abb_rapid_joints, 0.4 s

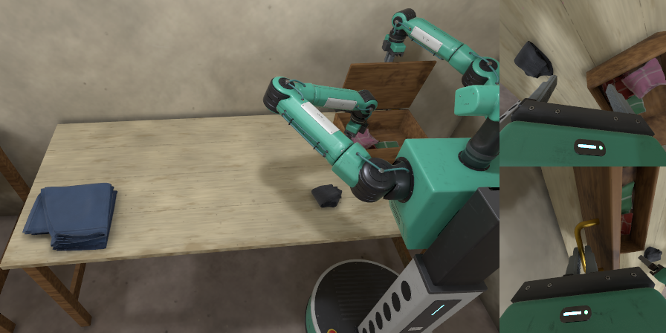R joints 107 1 -100 35 -72 98 -59, 772 -41 369, 0 0 -100, -100 -5 0, 10. L joints 107 40 -112 122 -86 77 -49, 477 162 186, 1 5 -100, 79 -61 -2, 98. Torso joints 629. Base. Camera -552 677 1169, 67 -6 -74, -6 -100 3
T_ROB_R: MoveAbsJ [106.8,0.5,-99.8,35.2,-72.4,98.2,-58.5], vmax, fine, tool0;
T_ROB_R: g_MoveTo 9.8;
T_ROB_L: MoveAbsJ [107.3,40.4,-112.2,121.7,-85.9,76.7,-49.1], vmax, fine, tool0;
T_ROB_L: g_MoveTo 98.5;
Set_torso [629.1];
Set_base [0.0,0.0,0.0];

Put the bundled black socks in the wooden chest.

T_ROB_R: MoveAbsJ [107.0,0.4,-99.8,35.0,-72.3,98.3,-58.7], vmax, fine, tool0;
T_ROB_R: g_MoveTo 7.1;
T_ROB_L: MoveAbsJ [106.8,46.0,-116.4,129.7,-89.2,75.7,-31.3], vmax, fine, tool0;
T_ROB_L: g_MoveTo 109.5;
